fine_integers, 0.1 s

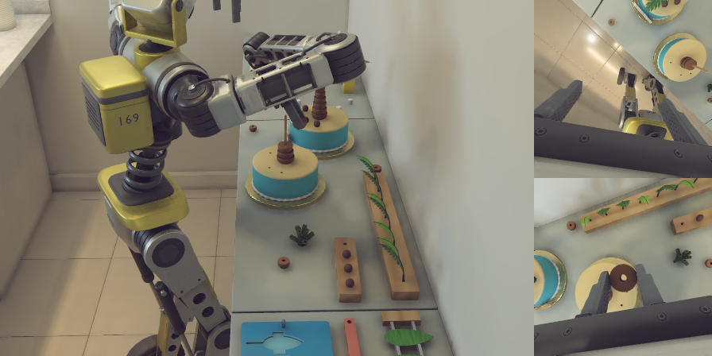R 353 -108 252, 38 -27 -88, -56 -83 1, 36. L 327 237 435, 0 0 -100, 0 -100 0, 110. Base. Camera -407 -1336 1001, 40 74 -54, 88 -48 -1
35274,-10792,25234,27812,-8511,6883,3596,32655,23725,43497,-31409,-27,-19,11000,0,0,0

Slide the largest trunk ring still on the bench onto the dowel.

34411,-5213,25207,29336,-4962,7164,3415,32658,23739,43486,-31420,-26,-14,11000,-25,-1,0
